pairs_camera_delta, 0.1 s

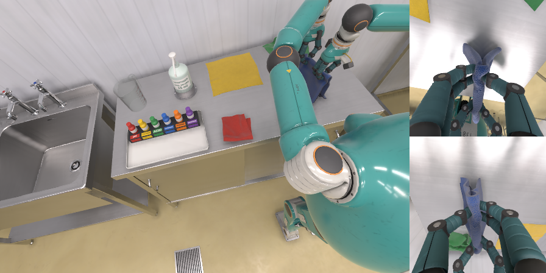R 464 -247 787, 10 41 91, -94 35 -6, 3, tips 0 -16 144, 12 4 146, -12 5 146. L 433 -329 842, 19 60 78, 93 -36 5, 4, tips 0 12 144, 12 -9 146, -12 -9 146. Base. Camera 1665, -18 -50 -85

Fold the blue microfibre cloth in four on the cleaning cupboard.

R: position x=+7 y=-11 z=-14 rotation rx=-1.0 ry=-2.8 rz=-4.7 grip=-3 thumb thumb_x=+0 thumb_y=+25 thumb_z=-12 index index_x=+0 index_y=-18 index_z=-10 middle middle_x=+0 middle_y=-20 middle_z=-11 | L: position x=-5 y=-8 z=-14 rotation rx=-1.1 ry=-3.0 rz=-5.1 grip=-4 thumb thumb_x=+0 thumb_y=-24 thumb_z=-13 index index_x=+0 index_y=+18 index_z=-9 middle middle_x=+0 middle_y=+20 middle_z=-10 | base forward=+0 left=+0 turn_left=+0.0
